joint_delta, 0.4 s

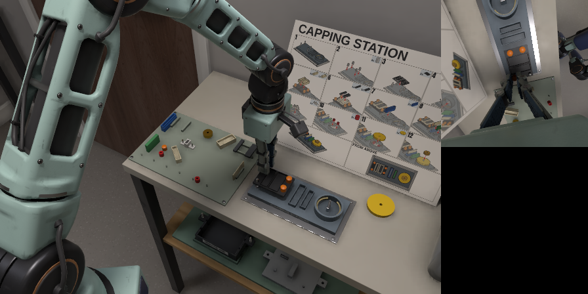R joints 30 39 -18 103 18 40 67, 387 -343 56, 1 -1 -100, -82 57 -1, 12. Torso joints 334. Base. Camera -205 -255 775, 67 1 -74, -5 -100 -6

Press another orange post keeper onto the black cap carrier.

R502499501499501505498492 T499 B500500500
